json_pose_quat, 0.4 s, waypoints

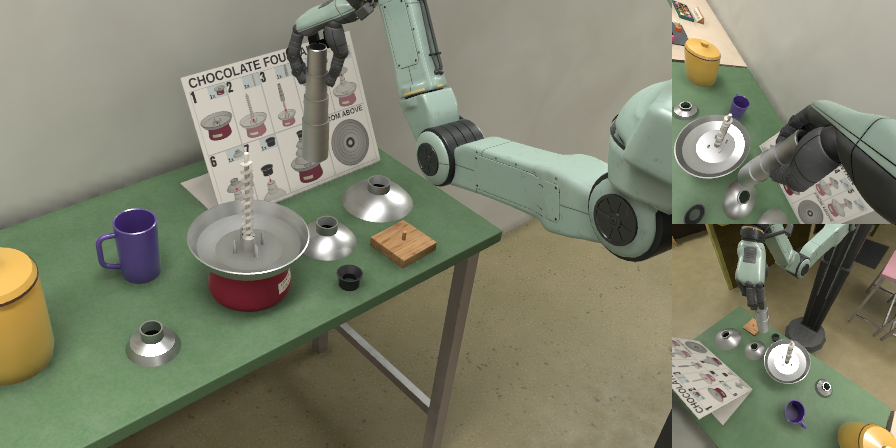R 780 -40 452, -1 -1 -100, 88 47 -1, 32, tips 20 31 148, 31 82 150, 8 82 150, -14 52 67. Camera -256 853 1128, 59 -54 -60, -65 -76 5
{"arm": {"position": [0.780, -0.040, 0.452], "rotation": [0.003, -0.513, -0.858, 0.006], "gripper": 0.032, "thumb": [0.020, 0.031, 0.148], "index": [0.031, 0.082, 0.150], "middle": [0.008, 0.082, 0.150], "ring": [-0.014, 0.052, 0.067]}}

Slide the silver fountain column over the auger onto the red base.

{"arm": {"position": [0.795, 0.060, 0.517], "rotation": [0.001, -0.440, -0.898, 0.001], "gripper": 0.018, "thumb": [0.024, 0.069, 0.133], "index": [0.028, 0.062, 0.144], "middle": [0.007, 0.064, 0.143], "ring": [-0.013, 0.052, 0.068]}}
